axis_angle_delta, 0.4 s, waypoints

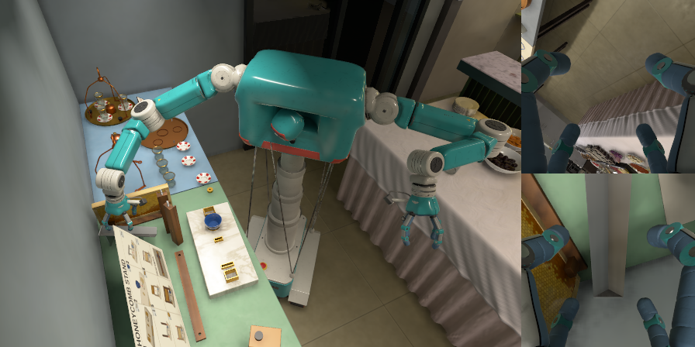R 472 -531 144, 3 -7 -100, 89 -44 5, 85, tips 0 -49 124, 49 0 123, 0 49 123, -49 0 123. L 418 431 382, 53 22 -82, -64 -54 -55, 82, tips 0 48 123, 48 0 123, 0 -47 123, -48 0 123. Base. Camera 1057 110 1160, -68 -16 -71, -27 96 4

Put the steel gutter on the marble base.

right position: 0.4 -0.9 -10.3; rotation: -0.27 -0.74 -0.61 0.1; gripper: 8.5; thumb: 0.0 0.0 0.0; index: 0.0 0.0 0.0; middle: 0.0 0.0 0.0; ring: 0.0 0.0 0.0
left position: 0.0 -0.1 0.1; gripper: 8.2; thumb: 0.0 0.0 0.0; index: 0.1 0.0 0.0; middle: 0.0 -0.1 0.0; ring: 0.0 0.0 0.0
base: 0.0 0.0 0.0
